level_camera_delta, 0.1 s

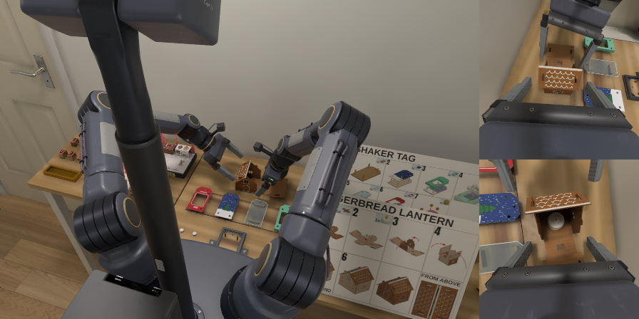R 85 928 890, -33 91 26, 33 -15 93, 110. L -12 888 922, 74 65 -17, -23 -1 -97, 110. Base. Camera 974, 0 68 73, 100 0 0

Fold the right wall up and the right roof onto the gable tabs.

R522492487510514478500 L503504498500500498500 B500500500
